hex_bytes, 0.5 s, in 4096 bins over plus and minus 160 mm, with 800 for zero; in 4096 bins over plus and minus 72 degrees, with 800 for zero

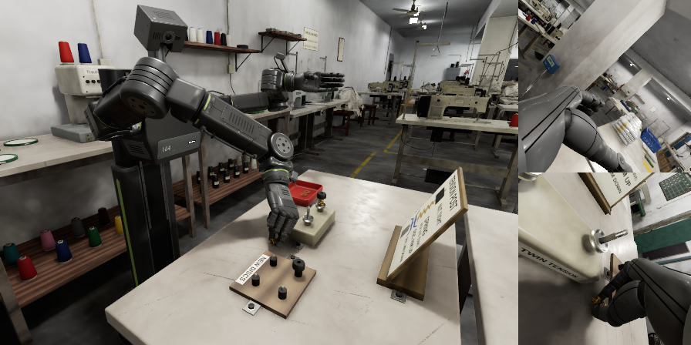R 38 335 498, -32 92 -21, 49 -3 -87, 3, tips 12 28 104, 13 49 107, 6 37 58, -8 34 51, -18 34 47. L 206 10 850, 45 0 -89, -89 2 -45, 81, tips 13 10 103, 18 -89 104, 3 -90 105, -11 -90 102, -24 -88 86. Base. Camera 348, 0 34 94, 100 0 0

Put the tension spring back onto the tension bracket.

7A9803738800800800FFF8008008008008008008008008008008008008008008007FE801806800800800000800800800800800800800800800800800800800800800800800800
